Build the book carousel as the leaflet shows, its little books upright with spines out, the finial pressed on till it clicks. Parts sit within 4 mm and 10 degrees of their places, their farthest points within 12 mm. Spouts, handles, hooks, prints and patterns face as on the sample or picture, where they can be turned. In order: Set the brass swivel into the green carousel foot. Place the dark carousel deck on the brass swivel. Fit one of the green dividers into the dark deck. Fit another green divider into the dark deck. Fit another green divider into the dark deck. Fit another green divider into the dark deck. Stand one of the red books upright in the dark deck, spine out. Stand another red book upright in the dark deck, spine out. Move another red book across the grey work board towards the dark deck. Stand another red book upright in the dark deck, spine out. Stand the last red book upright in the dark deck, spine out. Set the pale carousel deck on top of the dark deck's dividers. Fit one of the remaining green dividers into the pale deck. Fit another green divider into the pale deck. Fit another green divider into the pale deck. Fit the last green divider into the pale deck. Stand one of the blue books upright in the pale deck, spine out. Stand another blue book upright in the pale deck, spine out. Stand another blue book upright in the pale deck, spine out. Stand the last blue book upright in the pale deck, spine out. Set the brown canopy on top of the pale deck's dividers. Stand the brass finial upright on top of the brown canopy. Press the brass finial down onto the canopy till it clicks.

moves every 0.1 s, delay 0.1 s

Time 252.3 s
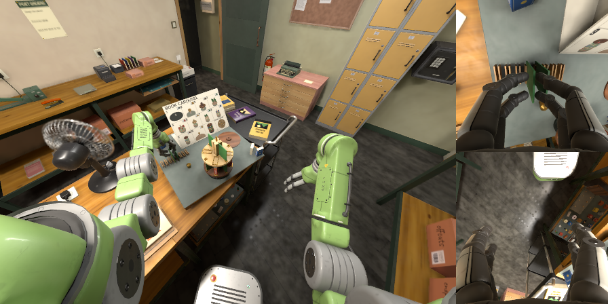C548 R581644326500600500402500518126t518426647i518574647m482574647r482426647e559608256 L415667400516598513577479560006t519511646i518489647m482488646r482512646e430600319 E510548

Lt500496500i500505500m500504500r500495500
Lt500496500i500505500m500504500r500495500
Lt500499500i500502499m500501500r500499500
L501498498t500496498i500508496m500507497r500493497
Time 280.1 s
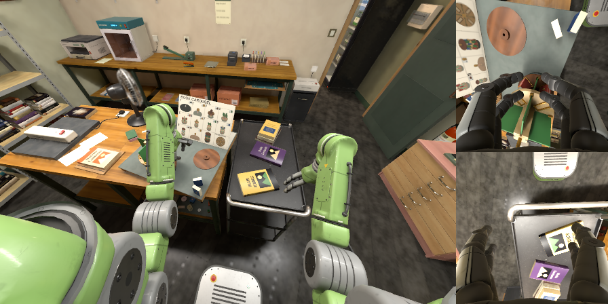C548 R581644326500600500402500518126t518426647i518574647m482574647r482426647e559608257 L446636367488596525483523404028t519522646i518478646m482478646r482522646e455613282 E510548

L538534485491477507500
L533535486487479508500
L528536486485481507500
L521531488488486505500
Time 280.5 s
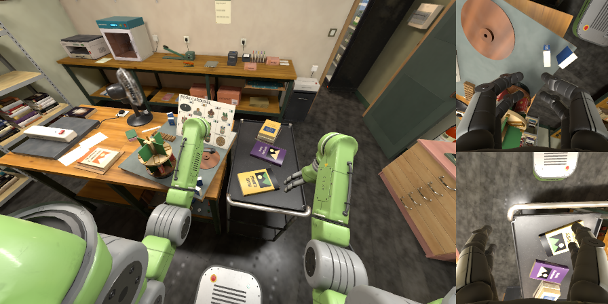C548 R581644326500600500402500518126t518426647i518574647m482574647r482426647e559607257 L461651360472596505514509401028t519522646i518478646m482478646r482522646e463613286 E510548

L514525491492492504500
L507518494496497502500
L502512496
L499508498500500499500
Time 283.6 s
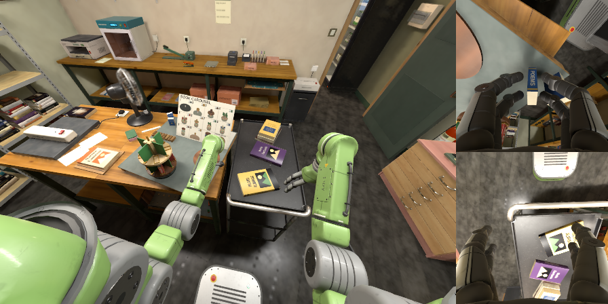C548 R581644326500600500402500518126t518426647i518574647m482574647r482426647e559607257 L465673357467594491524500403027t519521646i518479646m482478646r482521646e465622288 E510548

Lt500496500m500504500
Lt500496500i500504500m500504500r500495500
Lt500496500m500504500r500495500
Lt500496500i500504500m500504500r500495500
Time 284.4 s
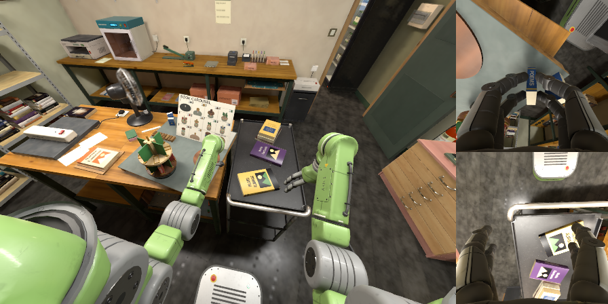C548 R581644326500600500402500518126t518426647i518574647m482574647r482426647e559607257 L465673357467594491524500403009t519511646i518487646m482483647r482515647e465622288 E510548

Lt500495500i500504500
Lt500494500i500506500r500501501
Li500506500
Lt500499500i500503500m500501500
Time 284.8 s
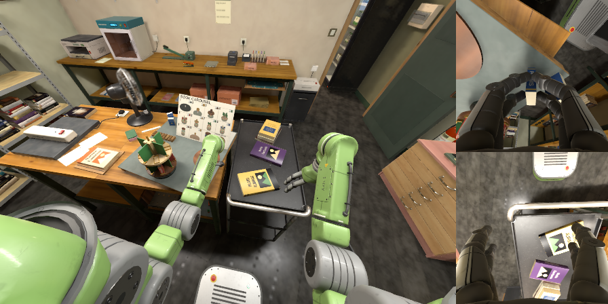C548 R581644326500600500402500518126t518426647i518574647m482574647r482426647e559607257 L465673357467594491524500403000t519506647i518492647m482483647r482516647e465622288 E510548

Lt500495498i500507497m500508498r500492498
hold
L499494499r500493498
L499484499500499500500t500495498
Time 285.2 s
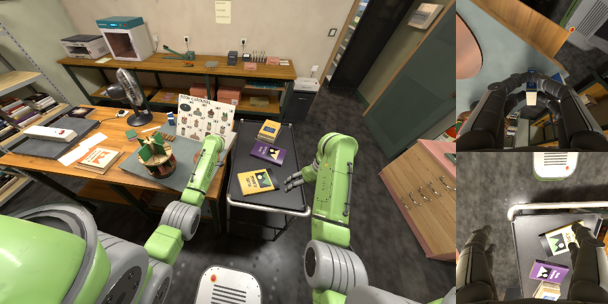C548 R581644326500600500402500518126t518426647i518574647m482574647r482426647e559607257 L465673357467594491524500403000t519505647i518493647m482485647r482514647e465622288 E510548

L498472502501498500500
L494462507501498500500
L489457514501497500500t500496498i500505497
L485458522501496500500e498465523
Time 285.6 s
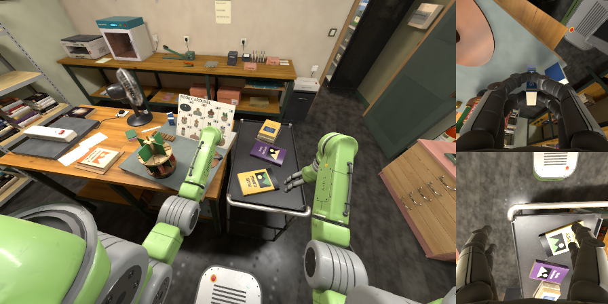C548 R581644326500600500402500518126t518426647i518574647m482574647r482426647e559607257 L463658361468594492527501404000t519505647i518492647m482485647r482514647e464613292 E510548

L480461528501496501500e497462528
L477465532501496501500t500497498e495465532
L475468533500496500500
L473469533500496500500i500505498
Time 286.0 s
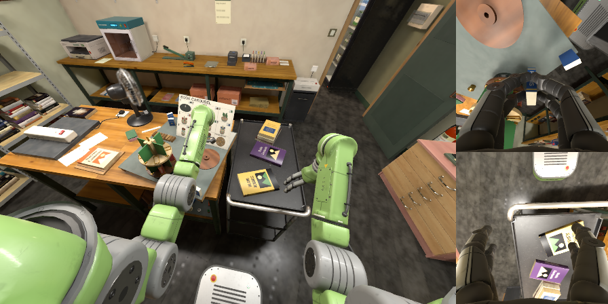C548 R581645326500600500402500518126t518426647i518574647m482574647r482426647e559608257 L455646372468594490533502405000t519504647i518492646m482485647r482514647e463602301 E510548

L470470531501496500500
L466473528501496500500
L461478523500497500500
L456483517500498500500
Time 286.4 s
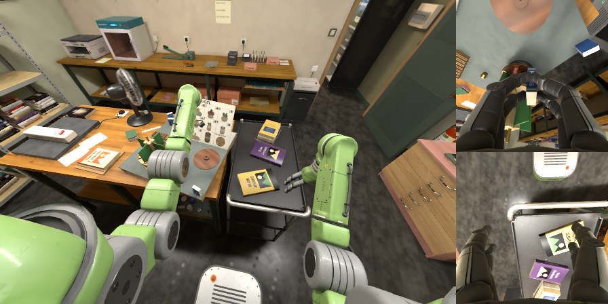C548 R581644326500600500402500518126t518426647i518574647m482574647r482426647e559608256 L442634385468594488539501408000t519505646i518492646m482485647r482514647e458590315 E510548

L458490512500498500500t500497498
L463495508i500504498
L473499504500499500500
L484502501t500498499
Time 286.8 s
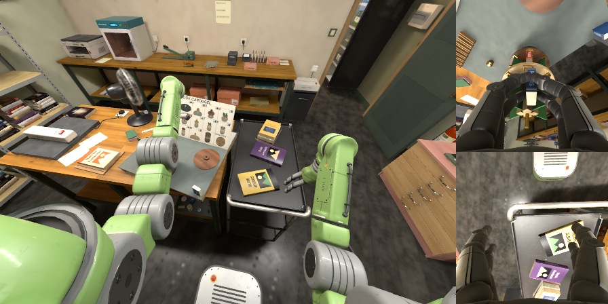C548 R581644326500600500402500518126t518426647i518574647m482574647r482426647e559608256 L425630391469594486541500409000t519505646i518492646m482485647r482514647e450584322 E510548

L493503500e497500502
L498505499e499502500
L500504498e500503500
hold
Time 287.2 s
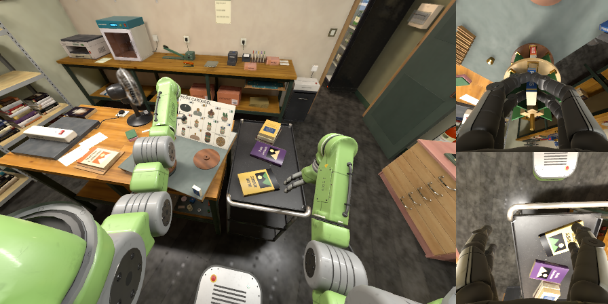C548 R581644326500600500402500518126t518426647i518574647m482574647r482426647e559608256 L422632391469594486541500409000t519505646i518492646m482485647r482514647e448584324 E510548

hold
hold
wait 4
L502499498
hold
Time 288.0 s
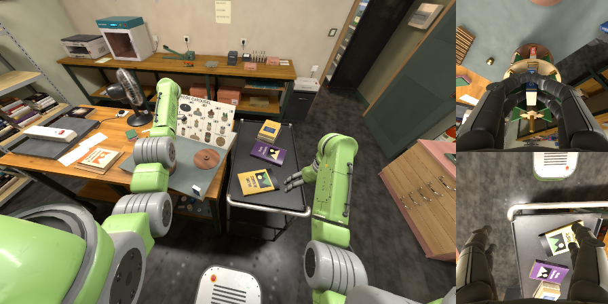C548 R581644326500600500402500518126t518426647i518574647m482574647r482426647e559608256 L422633391469594486541500409000t519505646i518492646m482485647r482514647e448585323 E510548

hold
hold
L500499497501501500500
L501500496501502499500
L501502495501502499500
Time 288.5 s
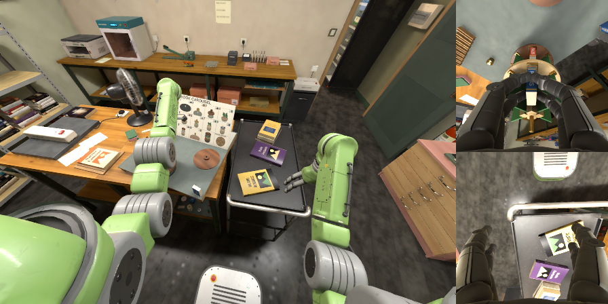C548 R581644326500600500402500518126t518426647i518574647m482574647r482426647e559608256 L422633391469594487540500409000t519505646i518492646m482485647r482514647e448586322 E510548

L500503496i500503499
L500503498
L500503499
L501503499
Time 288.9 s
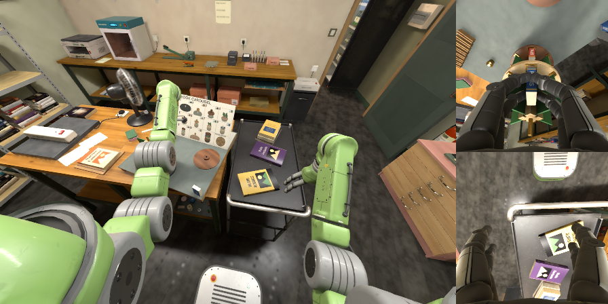C548 R581644326500600500402500518126t518426647i518574647m482574647r482426647e559608256 L422634390470594488539501408000t519505646i518492646m482485647r482514647e448587322 E510548

L500503498
L500504498
L500504498
L501504498
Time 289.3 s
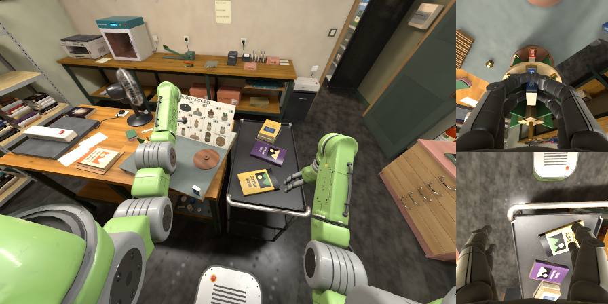C548 R581644326500600500402500518126t518426647i518574647m482574647r482426647e559608256 L422636391469594488539501408000t519505646i518492646m482485647r482514647e448589322 E510548

hold
hold
hold
L501500499498500503500
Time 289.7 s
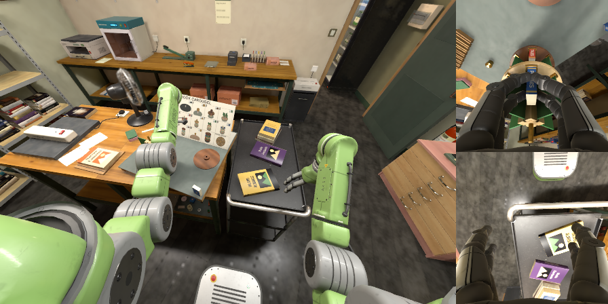C548 R581644326500600500402500518126t518426647i518574647m482574647r482426647e559608257 L422637391469594488539501408000t519505646i518492646m482485646r482514647e448589322 E510548

L501498498497500506500
L501496498497499507500
L501495499498499506500
L501496499499500504500
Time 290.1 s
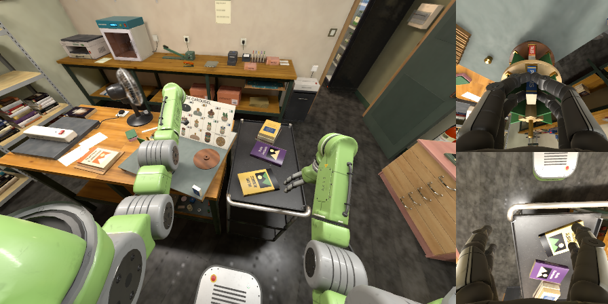C548 R581644326500600500402500518126t518426647i518574647m482574647r482426647e559608256 L422636390462591484540500408000t519505646i518492646m482485647r482514647e450587323 E510548

hold
L500499497
hold
hold
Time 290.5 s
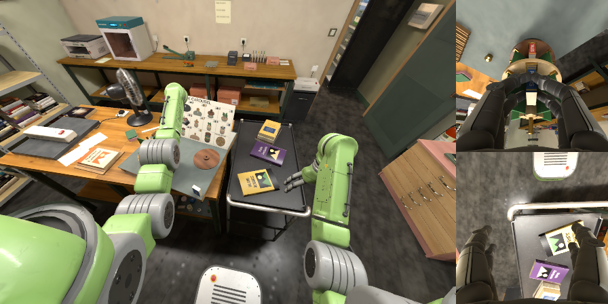C548 R581644326500600500402500518126t518426647i518574647m482574647r482426647e559608256 L422635390460590483540501408000t519505646i518492646m482485647r482514647e451587323 E510548

hold
hold
hold
L500497498501500498500
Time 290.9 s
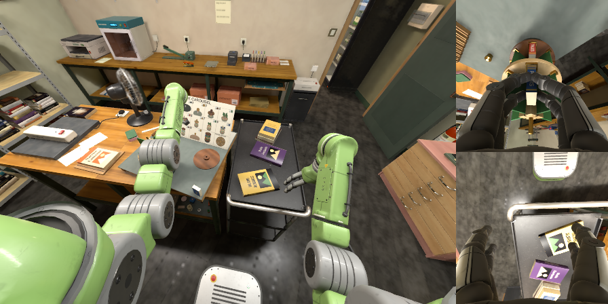C548 R581644326500600500402500518126t518426647i518574647m482574647r482426647e559608256 L422635390460590483540501408000t519505646i518492646m482485647r482514647e451587323 E510548

L500496498502500495500
L499496499503500494500
L499497499502500495500
L499498498501500497500
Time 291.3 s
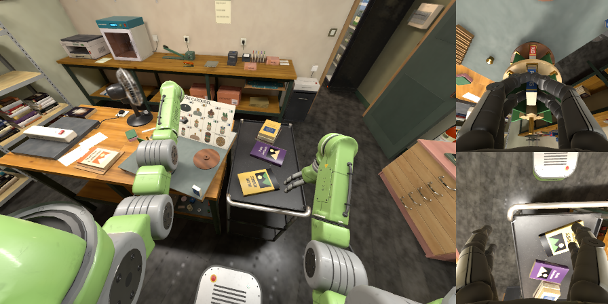C548 R581644326500600500402500518126t518426647i518574647m482574647r482426647e559608256 L422634391466593486540501408000t519505646i518492646m482485647r482514647e449587323 E510548

L500498498
hold
hold
hold
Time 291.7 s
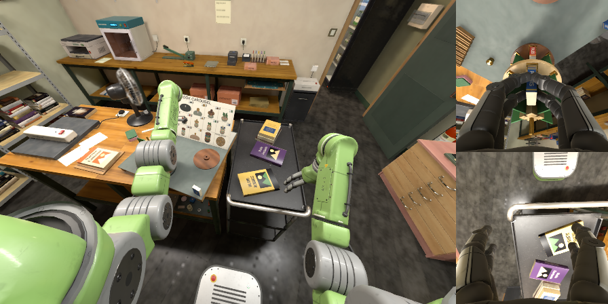C548 R581644326500600500402500518126t518426647i518574647m482574647r482426647e559608256 L422634391467594487540501408000t519505646i518492646m482485647r482514647e448587322 E510548

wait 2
L501500498
hold
L501500498500501499500
hold
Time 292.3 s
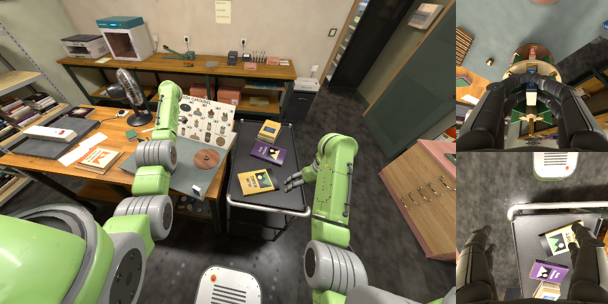C548 R581644326500600500402500518126t518426647i518574647m482574647r482426647e559608256 L422634391467594487539501408000t519505646i518492646m482485647r482514647e449587322 E510548

L500500498500500500500
L500502499
L501503499
L501504498
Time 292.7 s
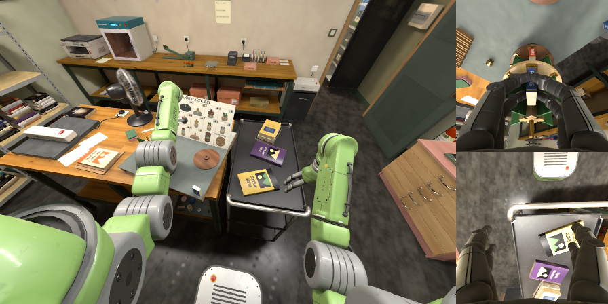C548 R581644326500600500402500518126t518426647i518574647m482574647r482426647e559608256 L422635391468594487539500408000t519505646i518492646m482485647r482514647e448588323 E510548

L500504498
L500503498
L500501498
hold
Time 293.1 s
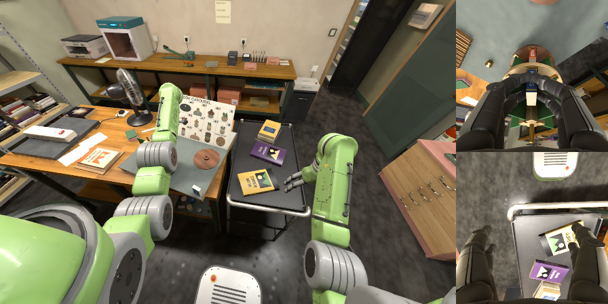C548 R581644326500600500402500518126t518426647i518574647m482574647r482426647e559608256 L422637391468594487539500408000t519505646i518492646m482485647r482514647e448589323 E510548

hold
Lt500500499i500502499m500505498r500495498
Lt500507500i500495500m500501499r500499499
Lt500514501i500488501m500497500r500504500
Lt500515501i500486501m500496500r500505500
Lm500496500r500506500
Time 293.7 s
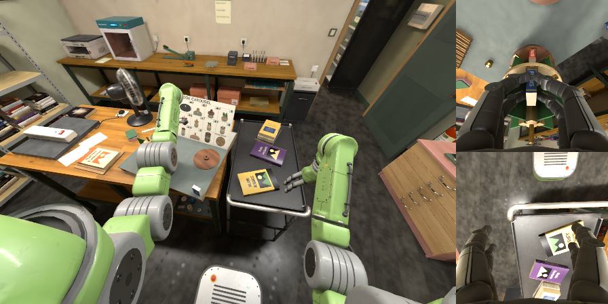C548 R581644326500600500402500518126t518426647i518574647m482574647r482426647e559608256 L422637391468594486539500408007t519512646i518488646m482484646r482515646e448589323 E510548

Lt500504500i500496500r500503500
hold
Lt500499500
L501494498
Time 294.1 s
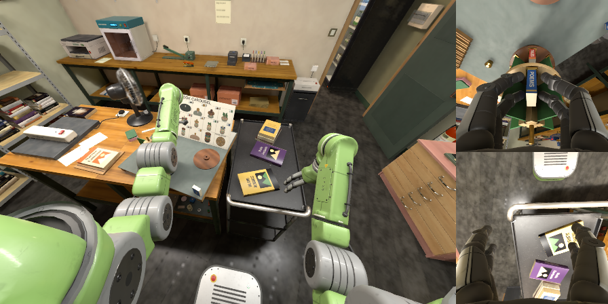C548 R581644326500600500402500518126t518426647i518574647m482574647r482426647e559608256 L422637391468594486539500408027t519522647i518479647m482480646r482520647e448589322 E510548

L501486498
L500479498t500499500i500501500
L500475498500501500500
L502474498501508500500
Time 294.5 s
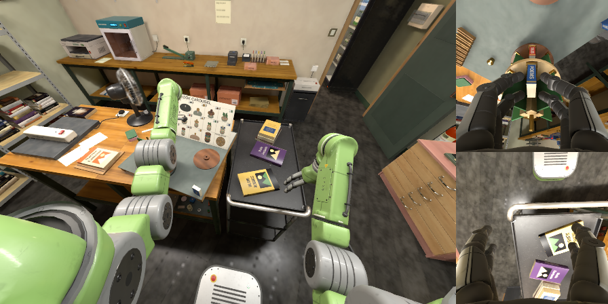C548 R581644326500600500402500518126t518426647i518574647m482574647r482426647e559608256 L422631391468594487539500408025t519520647i518479647m482480646r482520647e448586322 E510548

L505474497503518500500e505492487
L507475497503525501500
L510476497504527500500
L511481497503524500500
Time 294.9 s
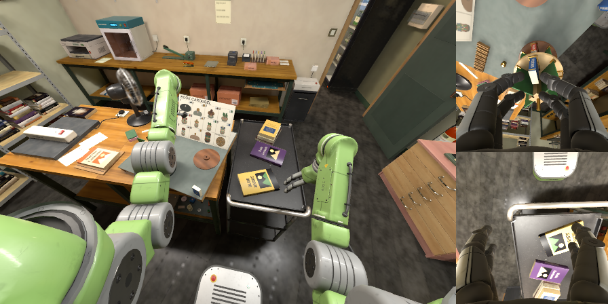C548 R581644326500600500402500518126t518426647i518574647m482574647r482426647e559608256 L425620391466594503507505400024t519520647i518480647m482480646r482520647e450583315 E510548

L509485498502518500500
L506491500501511500500
L503496500
hold
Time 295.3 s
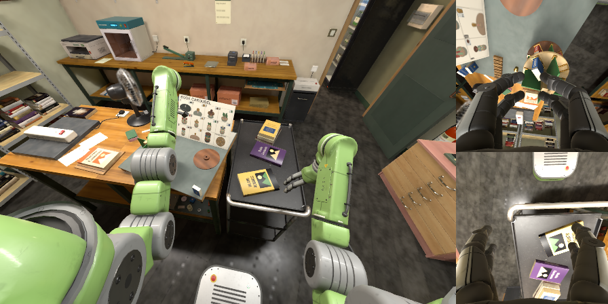C548 R581644326500600500402500518126t518426647i518574647m482574647r482426647e559608257 L428615391467594511489507401024t519520647i518480647m482480646r482520647e451584312 E510548

hold
hold
hold
hold
B501503499
